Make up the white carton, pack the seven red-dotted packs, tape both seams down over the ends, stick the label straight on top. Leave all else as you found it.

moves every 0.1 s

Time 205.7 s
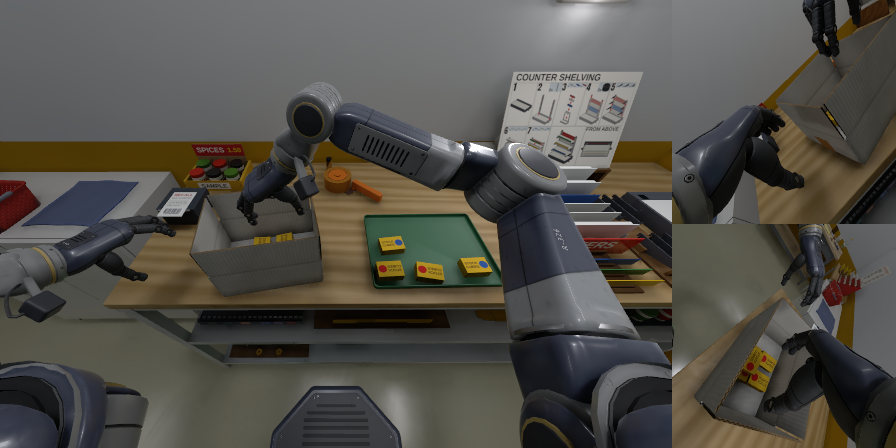C548 R476585337505598520401508488085t515497624i523597626m506597625r490540566l478539559e569551318 L410597320513593535468538413084t515503625i521404625m504404626r487403622l472403606e404615229 E500547

R565496495497505500500e554505487
R567499495497505499500e556505481
R566502495496505499500e555510476
R565507495496505500500e551515472
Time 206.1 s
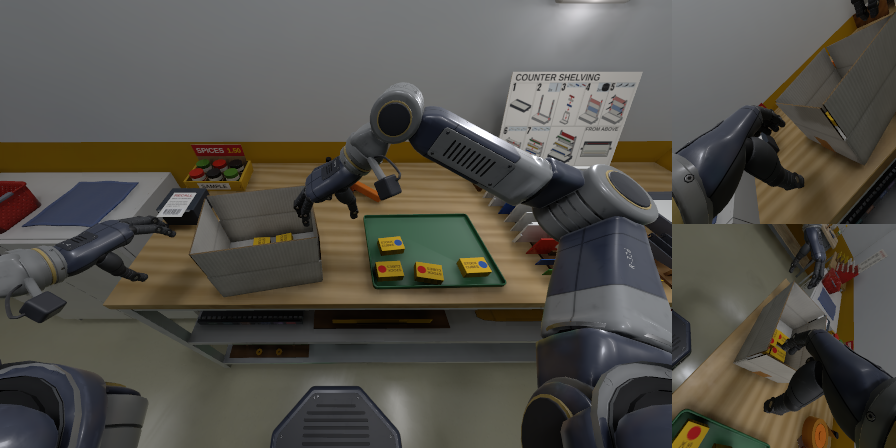C548 R505585335507599515400507496085t515497624i523597626m506597625r490540566l478539559e594554310 L410597320513593535468538413084t515503625i521404625m504404626r487403622l472403606e404615229 E500547

R564513495496506500500e548520468
R562521495496506499500e544522464
R560527496496506499500e538524462
R558532496495507500500e532526460
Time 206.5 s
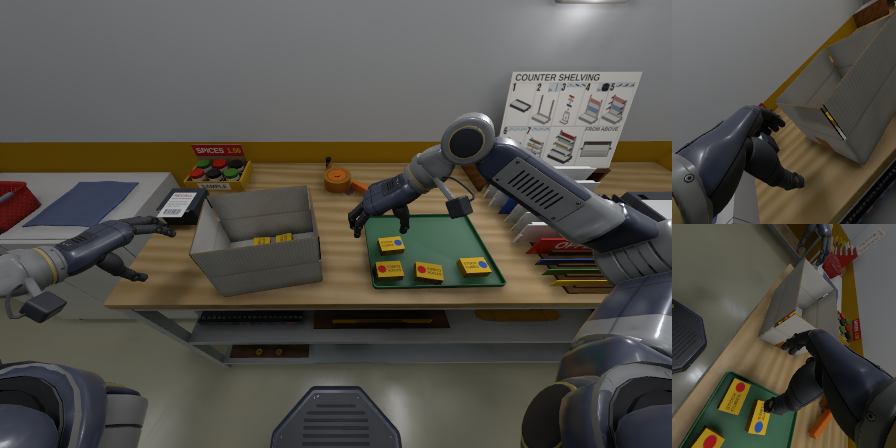C548 R532595334508599508400507505085t515497624i523597626m506597625r490540566l478539559e614564294 L410597320513593535468538413084t515503625i521404625m504404626r487403622l472403606e404615229 E500547

R557534496495507500500e528525458
R557533496496507499500e523525457
R556534496496506499500e517522460
R553538496497506500500e512521461
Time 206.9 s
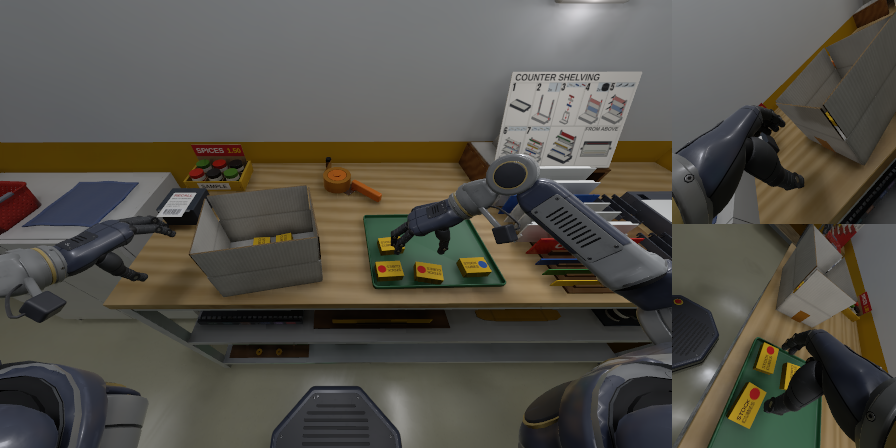C548 R557611332508600501401508514085t515497624i523597626m506597625r490540566l478539559e624575275 L410597320513593535468538413084t515503625i521404625m504404626r487403622l472403606e404615229 E500547

R544538497498505500500
R530533497498502499500
R517523498499501499500
R506510499
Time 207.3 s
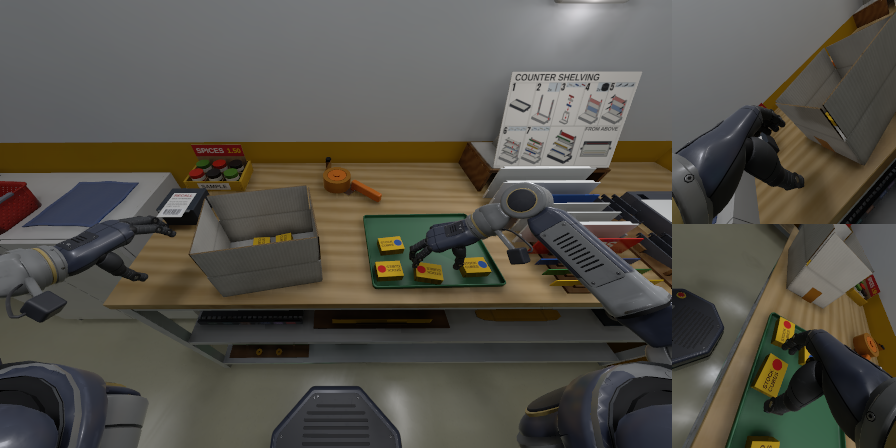C548 R569624331508600498402508518085t515497624i523597626m506597625r490540566l478539559e626584264 L410597320513593535468538413084t515503625i521404625m504404626r487403622l472403606e403615229 E500547

hold
hold
R500499499
hold
R499506501
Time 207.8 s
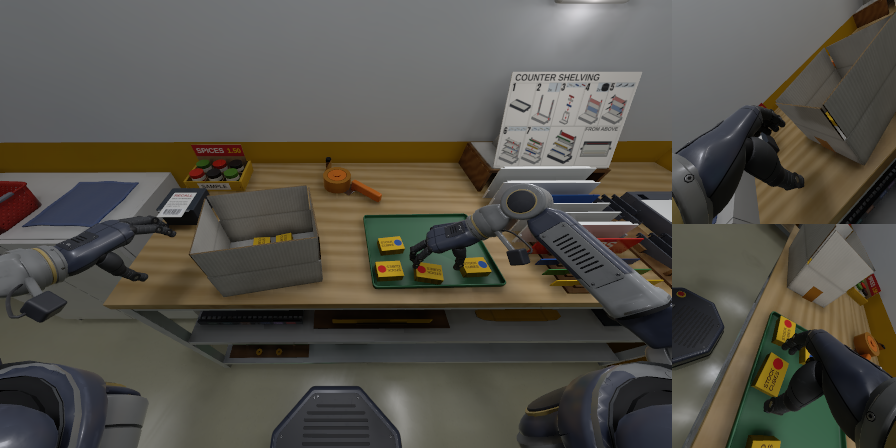C548 R569624331508600498402508518085t515497624i523597626m506597625r490540566l478539559e626584263 L410597320513593535468538413084t515503625i521404625m504404626r487403622l472403606e404615230 E500547

R498520504
R497526504e496510502
R499523501500501500500e497507500
R500514499
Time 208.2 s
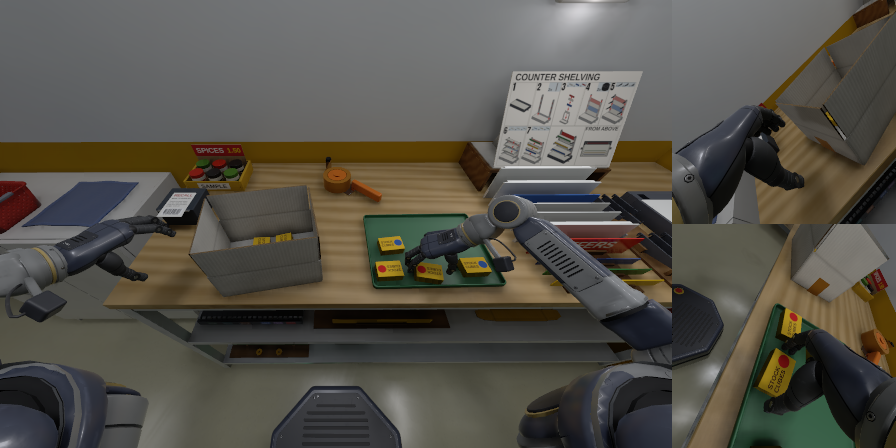C548 R568634332508600498402509518085t515497624i523597626m506597625r490540566l478539559e624588264 L410597320513593535468538413084t515503625i521404625m504404626r487403622l472403606e403615229 E500547

hold
R500501499
hold
hold
R500499499
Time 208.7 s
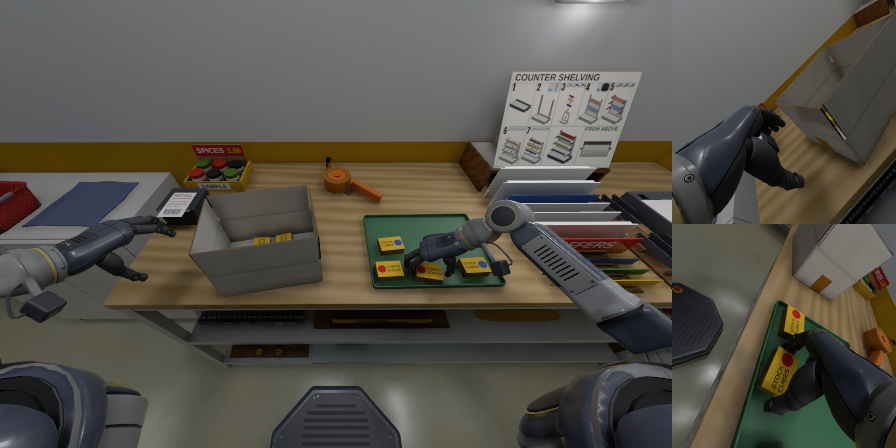C548 R568635332508600498402508519085t515497624i523597626m506597625r490540566l478539559e624589263 L410597320513593535468538413084t515503625i521404625m504404626r487403622l472403606e404615229 E500547

hold
hold
R499499499
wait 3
Rt500509500i500493500m500491500
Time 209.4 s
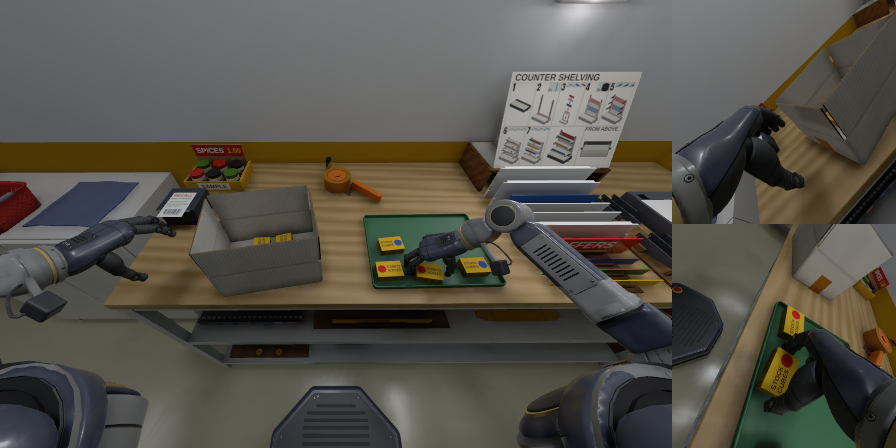C548 R568635332508600498402508519085t515497624i523597626m506597625r490540566l478539559e624588263 L410597320513593535468538413084t515503625i521404625m504404626r487403622l472403606e404615229 E500547

Rt500512500i500489500m500488500
Rt500506500i500490500m500495500
Rt500505500i500497500m500496500
Rt500502500i500501500m500499500
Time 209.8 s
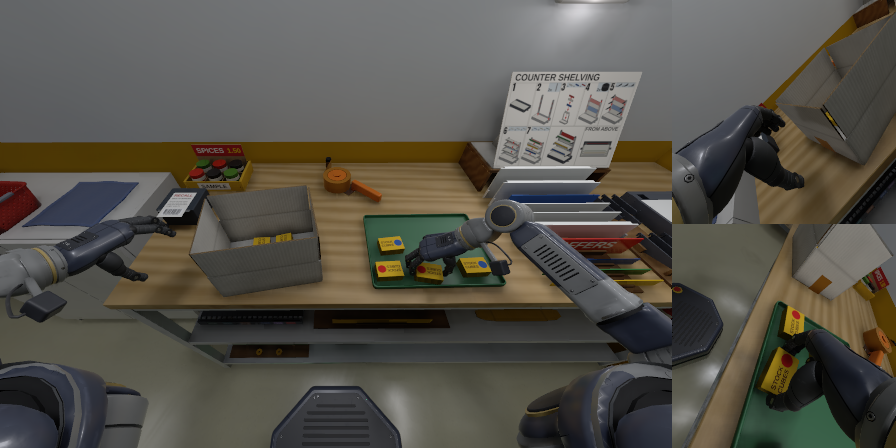C548 R568635332508600498402508519068t515505624i523588626m506588625r490540566l478539559e624588263 L410597320513593535468538413084t515503625i521404625m504404626r487403622l472403606e404615229 E500547

Rt501507500i500499500m500497500r500501499l501500499
Rt501511500i500496500m500495500r500500497l501500497
Rt500512500i500495500m500494499
Rt500512500i500494500m500493499r500500497l501500497
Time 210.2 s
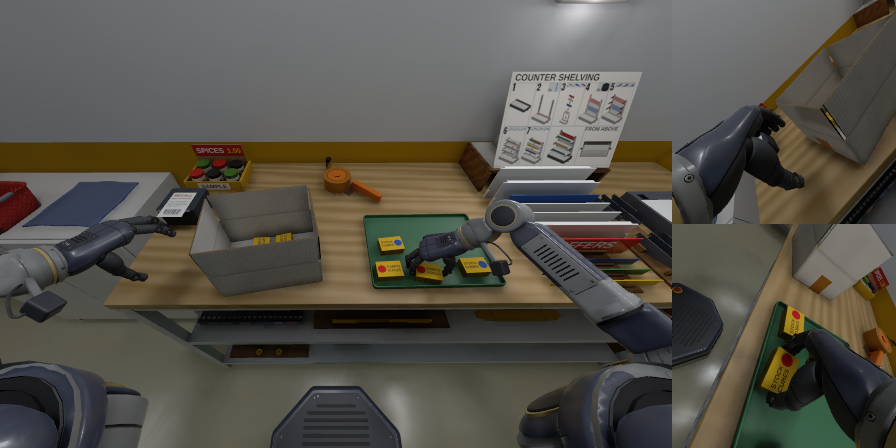C548 R568635332508600498402508519066t515507624i523588626m506588625r490540564l479539557e624588263 L410597320513593535468538413084t515503625i521404625m504404626r487403622l472403606e404615229 E500547

Rt500512500m500493499r500500497
Rr500500497l501501498
Rr500500497l500500498
hold
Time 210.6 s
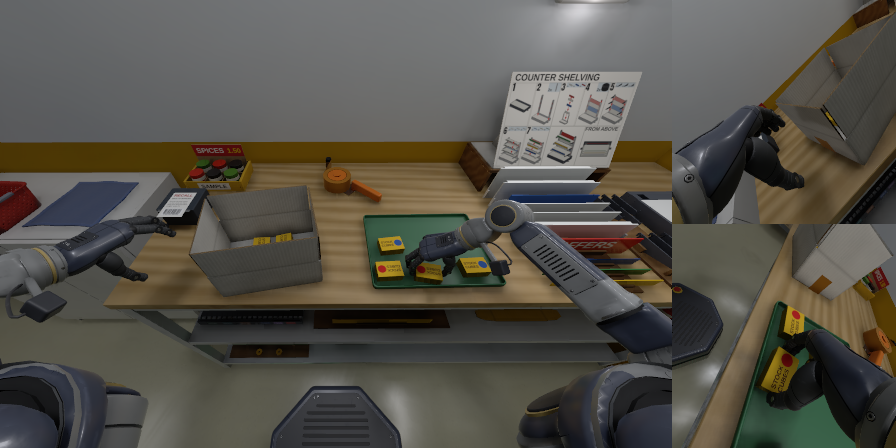C548 R568635332508600498402508519065t515507624i524587626m506587625r491540560l479540554e624588263 L410597320513593535468538413084t515503625i521404625m504404626r487403622l472403606e404615229 E500547

R499489499r500501497l500500498
R496469500500499500500
R487454501e503477517
R475447503500498500500r499501499l500501499e500473526
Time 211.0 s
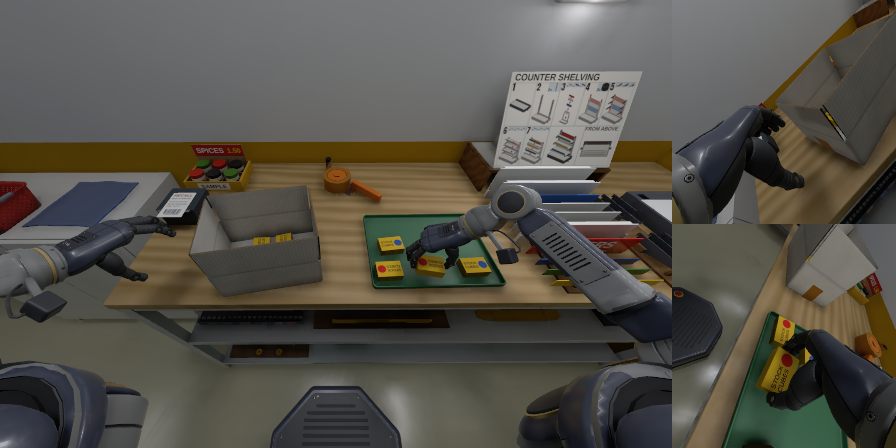C548 R565623333508600498402508518065t515507625i524587626m506587625r491541558l479540552e625583267 L410597320513593535468538413084t515503625i521404625m504404626r487403622l472403606e403615229 E500547

R464449505500497500500e494472535
R456454506500495500500e488473540
R451459507500494500500r500501499l500501499e481474544
R449461508500494500500e476473544
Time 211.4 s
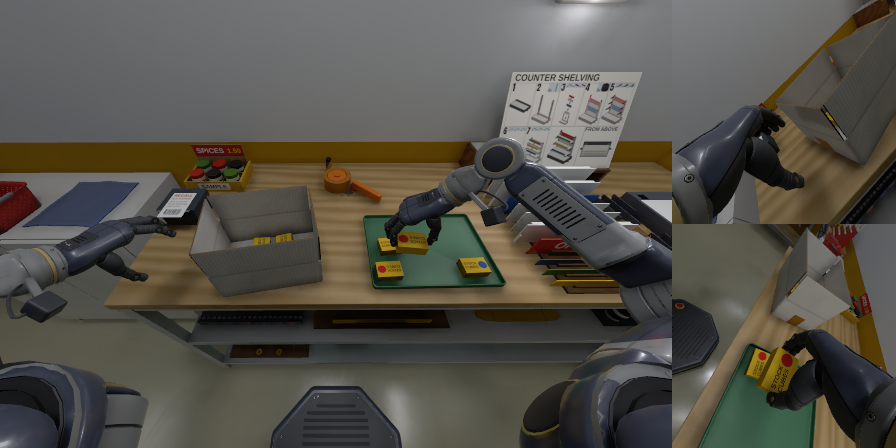C548 R547603336509600499401509511065t515507625i524587626m506587625r490542557l478541551e620571284 L410597320513593535468538413084t515503625i521404625m504404626r487403622l472403606e404615229 E500547

R449461507500494500500e472472542
R449461507500494500500e466471541
R448463507500494501500e460474538
R447466508500494501500e458476533
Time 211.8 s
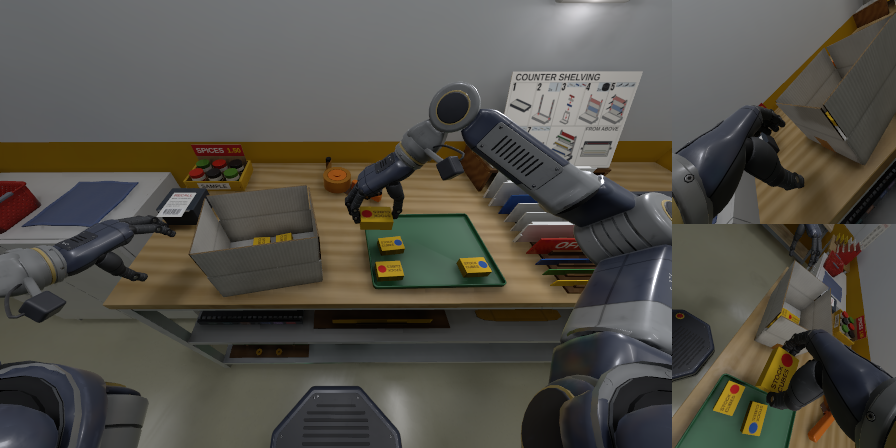C548 R523586340509600499400509501065t515507625i524587626m506587625r490542556l478541551e605558302 L410597320513593535468538413084t515503625i521404625m504404626r487403622l472403606e404615229 E500547

R445474508501494500500e453479530
R443484508501495500500e449485527
R441494509500495501500e446490523
R439501509500495501500e443495519
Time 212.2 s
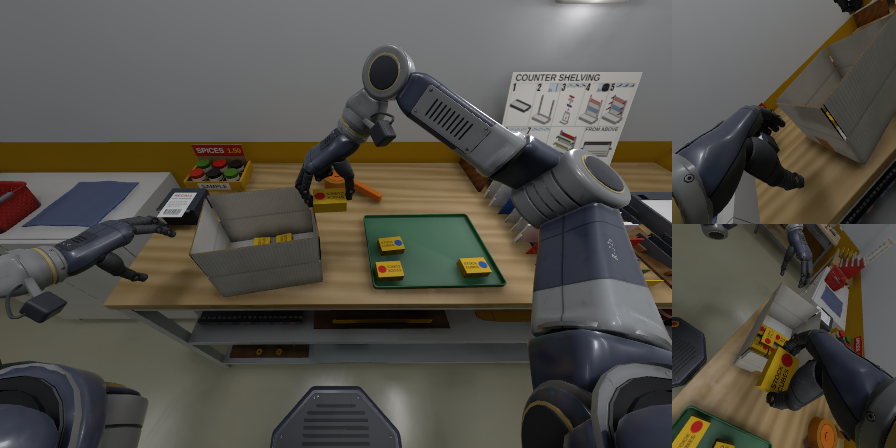C548 R498578344509600500401509493065t515507625i524587626m506587625r490542556l478541551e582550315 L410597320513593535468538413084t515503625i521404625m504404626r487403622l472403606e404615229 E500547

R437505509501495501500e441499514
R437506510501495501500e436498509
R442510509501496500500e438500503
R450516507501497500500e446504498
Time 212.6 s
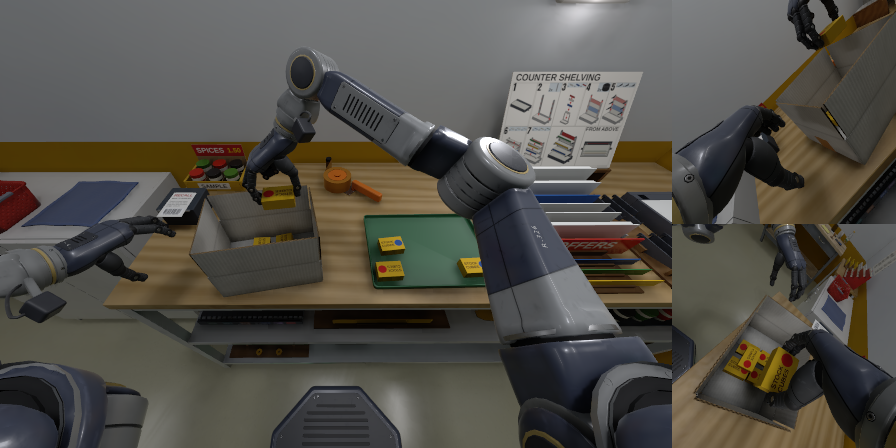C548 R470581348509600500401509486065t515507625i524587626m506587625r490542556l478541551e555549319 L410597320513593535468538413084t515503625i521404625m504404626r487403622l472403606e404615229 E500547

R464527505501497501500
R478538504501498501500
R491547503
R498553500e503527501
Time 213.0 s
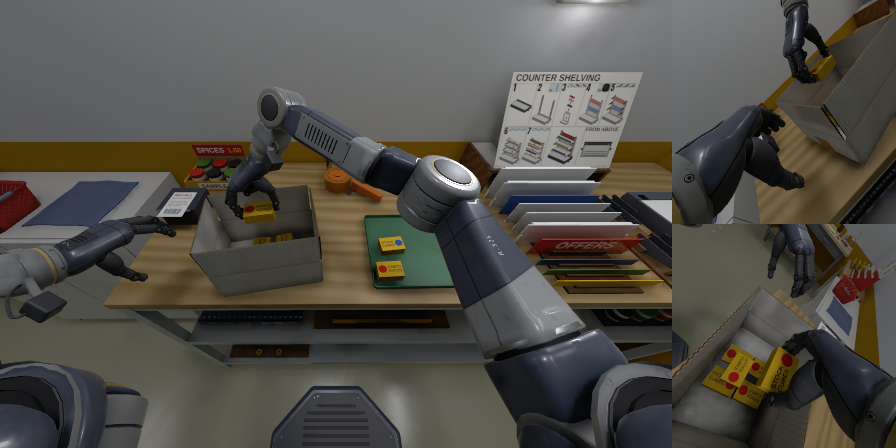C548 R458597350509600501402509483065t515507625i524587626m506587625r490542556l478541551e543557318 L410597320513593535468538413084t515503625i521404625m504404626r487403622l472403606e404615229 E500547

R501554499e504527501
R501552499e502527499
R501545499e500524498
R502534499e499519498
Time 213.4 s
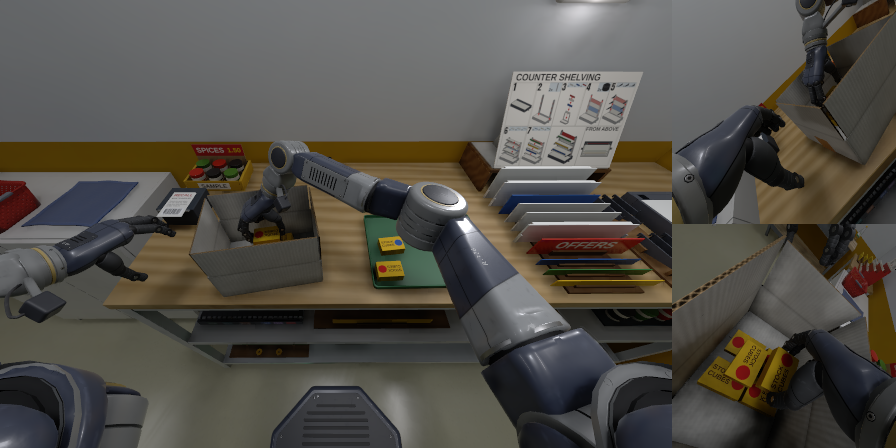C548 R458620350509600501402509483065t515507625i524587626m506587625r490542556l478541551e544568318 L410597320513593535468538413084t515503625i521404625m504404626r487403622l472403606e404615229 E500547

R502522499e499512498
R501512499
R501506498
R501502498
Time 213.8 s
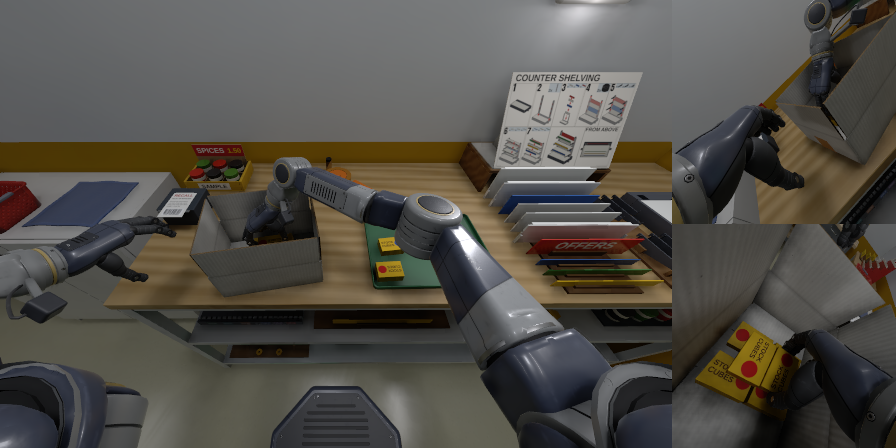C548 R458628350508600501402509483065t515507625i524587626m506587625r490542556l478541551e544573317 L410597320513593535468538413084t515503625i521404625m504404626r487403622l472403606e404616229 E500547

hold
hold
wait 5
Rt500506500i500497500m500496500
Rt500499500i500499500m500499500
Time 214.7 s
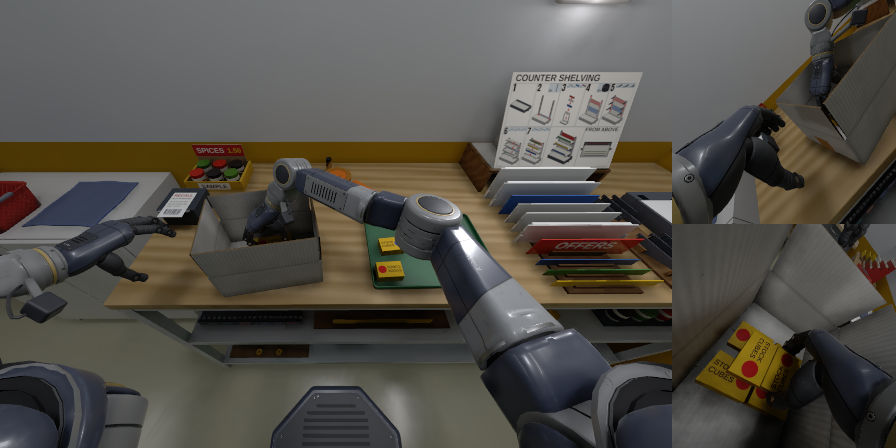C548 R458628350508600501402509483065t515507625i524587626m506587625r490542556l478541551e544573317 L410597320513593535468538413084t515503625i521404625m504404626r487403622l472403606e404615229 E500547

Rt500499500i500502500m500502500
Rt500498500i500503500m500503500
Rt500497500i500504500m500504500
Rt500492500i500508500m500507500r500499502l500499501
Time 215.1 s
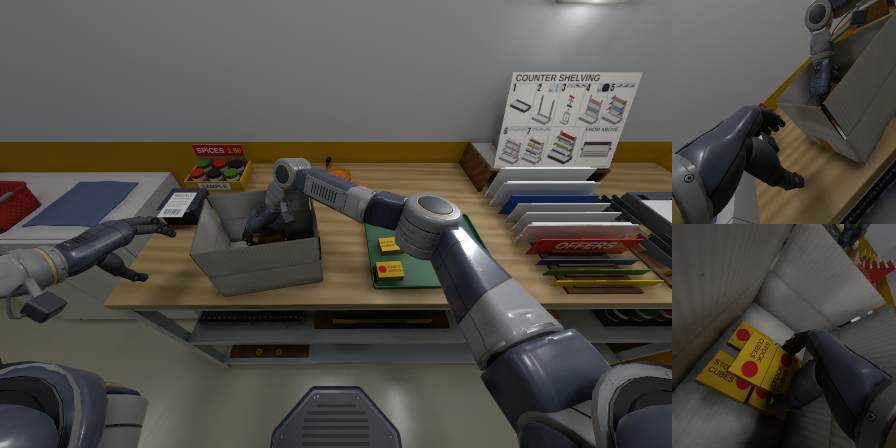C548 R458628350508600501402509483071t515504624i524591626m506591625r490542556l478541551e544573317 L410597320513593535468538413084t515503625i521404625m504404626r487403622l472403606e404615229 E500547

Rt500490500i500509500m500509500r500497503l500498505
Rr500499506l500499504
Rr500500504
Rr500499503l501500502
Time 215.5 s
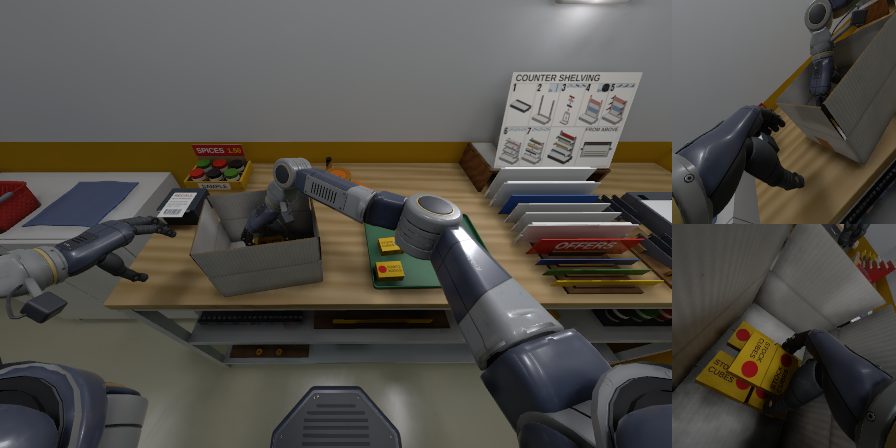C548 R458628350508600501402509483090t515494624i524600626m506599625r490540562l478540555e544573317 L410597320513593535468538413084t515503625i521404625m504404626r487403622l472403606e404615229 E500547

R502499499r500500502
R502498499r500500502l500500502
R501490499r500500502l500500502
R501476499r500500502
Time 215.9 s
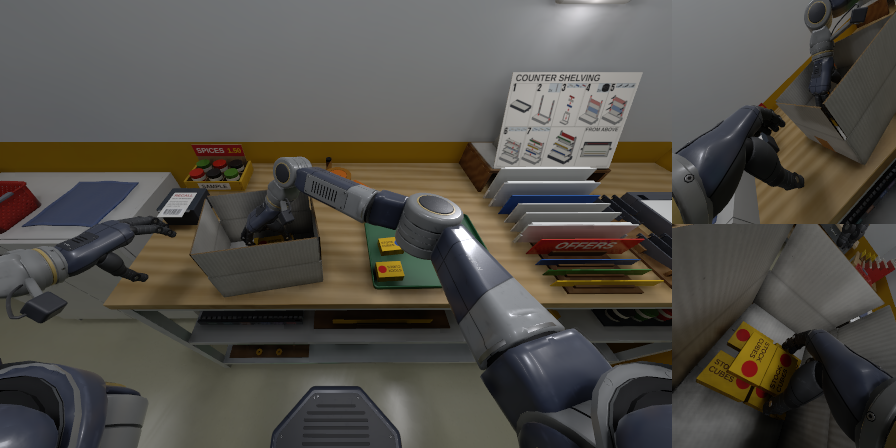C548 R458626351508600501402508483090t515494624i524600626m506599625r490540564l478540557e545572317 L410597320513593535468538413084t515503625i521404625m504404626r487403622l472403606e404615229 E500547

R501460499r500500502l500500502
R501446499e499472502
R503439498e498467502
R506438498l501499501e498466500
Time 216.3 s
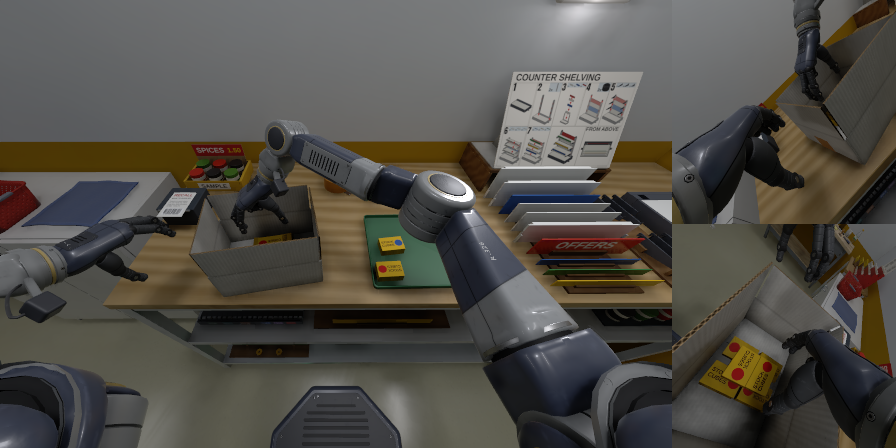C548 R458604350508600502402509483090t515494624i524600626m506599625r490540566l478540559e545561318 L410597320513593535468538413084t515503625i521404625m504404626r487403622l472403606e404615229 E500547

R514447496
R528461493501501501500
R543475490
R556488488501501501500e559500499
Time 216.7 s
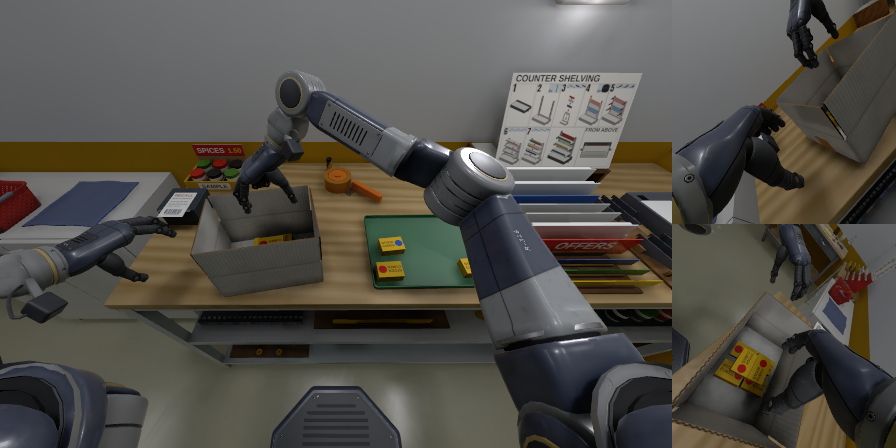C548 R470586348507600503402508484090t515494624i524600626m506599625r490540566l479539560e557553319 L410598320513593535468538413084t515503625i521404625m504404626r487403622l472403606e405616229 E500547

R563495486501502502500e565504494
R565498485500502502500e566510487
R564501485500502502500e561513482
R563505485501502502500e557513477
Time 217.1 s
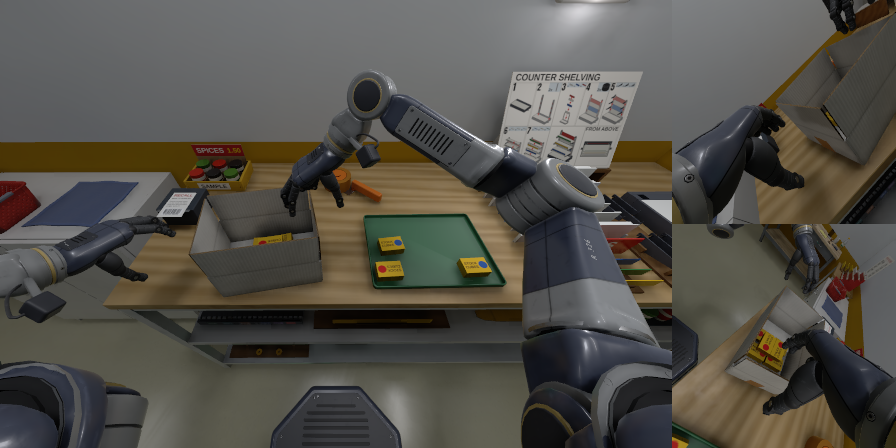C548 R497584342504600504401505487090t515494624i524600626m506599625r490540566l479539560e586556314 L410597320513593535468538413084t515503625i521404625m504404626r487403622l472403606e404615229 E500547

R560513486501502502500e554517472
R555524487500502502500e547525469
R550535489501501502500e541531466
R545544490501502502500e534537463
